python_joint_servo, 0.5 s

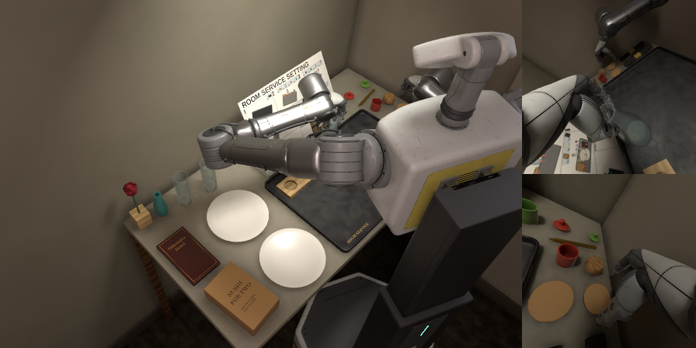R joints 13 35 -16 96 20 -64 29, 636 -405 52, 1 0 -100, 100 -9 1, 58, tips 10 0 134, 16 102 136, 7 47 80, -11 43 71. L joints 50 45 -66 129 47 -62 26, 498 16 194, 0 0 -100, -42 91 0, 33, tips 15 -26 134, 26 -76 135, 7 -75 136, -11 -70 131. Torso joints 854. Base. Camera -460 616 1282, 59 -21 -78, -34 -94 0
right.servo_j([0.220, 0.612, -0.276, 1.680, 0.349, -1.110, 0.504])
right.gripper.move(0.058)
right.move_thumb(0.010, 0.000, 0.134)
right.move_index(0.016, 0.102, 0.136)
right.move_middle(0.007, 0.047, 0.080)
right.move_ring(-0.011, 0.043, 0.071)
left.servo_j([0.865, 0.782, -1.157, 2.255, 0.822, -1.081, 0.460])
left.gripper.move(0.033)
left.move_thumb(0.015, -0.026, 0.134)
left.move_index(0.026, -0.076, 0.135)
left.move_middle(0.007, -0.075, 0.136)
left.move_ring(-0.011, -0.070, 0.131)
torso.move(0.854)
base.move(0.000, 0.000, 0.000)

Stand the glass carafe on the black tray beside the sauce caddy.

right.servo_j([0.211, 0.603, -0.280, 1.659, 0.339, -1.084, 0.500])
right.gripper.move(0.057)
left.servo_j([0.866, 0.783, -1.156, 2.257, 0.824, -1.083, 0.461])
left.gripper.move(0.018)
left.move_thumb(0.018, -0.061, 0.121)
left.move_index(0.023, -0.055, 0.128)
left.move_middle(0.006, -0.061, 0.131)
